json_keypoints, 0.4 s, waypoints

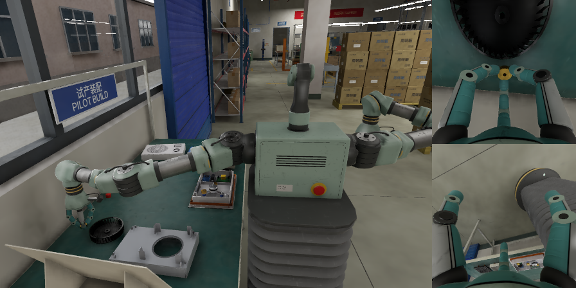R 325 -341 1045, 0 0 -100, -63 78 0, 142, tips 0 -82 147, 71 41 146, -71 41 146. L -31 820 869, 0 0 -100, -79 -62 0, 20, tips 0 19 146, 15 -8 146, -15 -9 146. Base. Camera -842 150 1545, 92 13 -36, 13 -99 -3
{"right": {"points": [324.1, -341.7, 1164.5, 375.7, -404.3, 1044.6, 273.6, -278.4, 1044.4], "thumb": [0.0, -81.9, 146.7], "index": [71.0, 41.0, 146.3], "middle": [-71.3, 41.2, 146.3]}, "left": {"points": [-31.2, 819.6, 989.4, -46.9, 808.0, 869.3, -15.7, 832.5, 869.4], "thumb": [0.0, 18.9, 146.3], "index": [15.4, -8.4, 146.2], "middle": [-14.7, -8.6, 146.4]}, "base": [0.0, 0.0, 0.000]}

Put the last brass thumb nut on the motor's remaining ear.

{"right": {"points": [324.0, -342.4, 1164.4, 375.6, -404.8, 1044.4, 273.6, -278.8, 1044.4], "thumb": [0.0, -82.0, 146.3], "index": [71.1, 41.2, 146.2], "middle": [-71.2, 41.3, 146.4]}, "left": {"points": [12.8, 750.3, 1087.1, 2.1, 745.5, 967.0, 25.0, 755.2, 967.2], "thumb": [0.0, 8.4, 141.8], "index": [3.3, -1.5, 139.2], "middle": [-2.7, 0.3, 139.4]}}
